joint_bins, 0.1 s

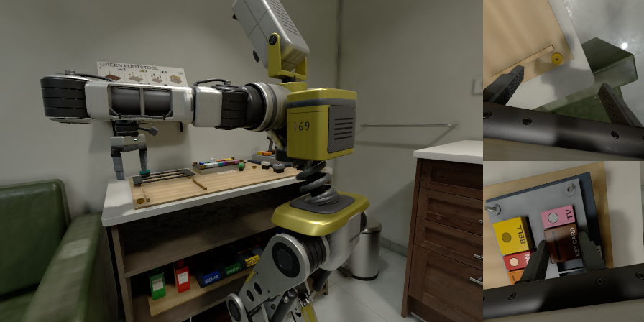R joints 80 58 -77 53 -97 70 1, 580 -519 886, 34 -4 -94, -12 -99 0, 43. L joints 103 74 -100 107 -86 91 -107, 403 364 927, 0 0 -100, -65 76 0, 110. Torso joints 358. Base. Camera -375 527 1075, 76 -62 -18, -64 -77 -4

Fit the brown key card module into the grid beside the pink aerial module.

127 127 128 127 128 127 128 76 128 128 128 128 128 128 128 255 128 128 128 128
